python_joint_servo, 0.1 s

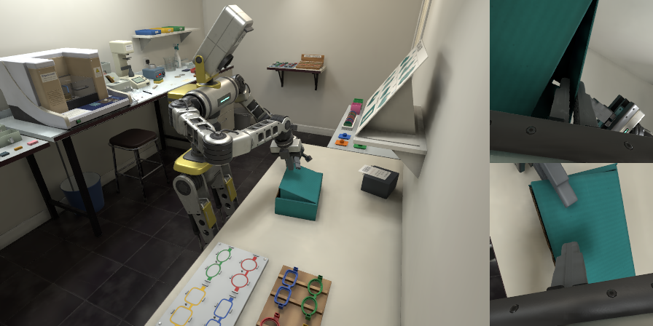R joints 86 39 -89 112 -99 72 -21, 432 -69 148, 17 27 -95, 98 5 19, 0. L joints 21 37 -48 103 115 -23 -151, 442 4 103, 39 -92 -10, 29 1 96, 7. Torso joints 466. Base. Camera 693 -1082 736, -36 80 -48, 91 41 -2
right.servo_j([1.496, 0.679, -1.561, 1.950, -1.727, 1.250, -0.366])
right.gripper.move(0.000)
left.servo_j([0.359, 0.643, -0.829, 1.791, 2.015, -0.399, -2.643])
left.gripper.move(0.007)
torso.move(0.466)
base.move(0.000, 0.000, 0.000)

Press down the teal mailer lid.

right.servo_j([1.477, 0.575, -1.540, 1.599, -1.551, 1.304, -0.626])
left.servo_j([0.355, 0.637, -0.822, 1.782, 2.029, -0.408, -2.652])
left.gripper.move(0.000)
